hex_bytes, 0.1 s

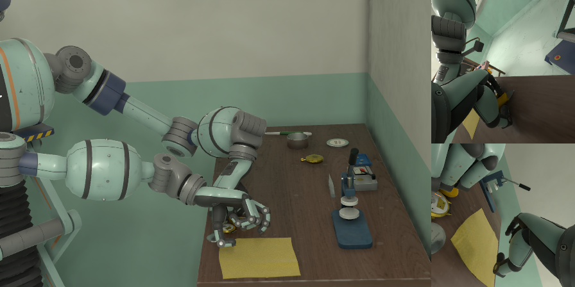R 27 636 1134, 34 75 -57, 94 -33 12, 29, tips 16 17 107, 16 78 108, 6 43 74, -10 40 66. L 2 680 1307, 21 96 -21, 72 0 70, 18, tips 17 -24 107, 17 -70 108, 7 -44 74, -10 -40 66. Camera 680, -2 35 94, 100 6 0

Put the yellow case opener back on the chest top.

800800800800800800B27800800800800800800800800800800800800800800800800800800E4680080080080180D800800800800800800800
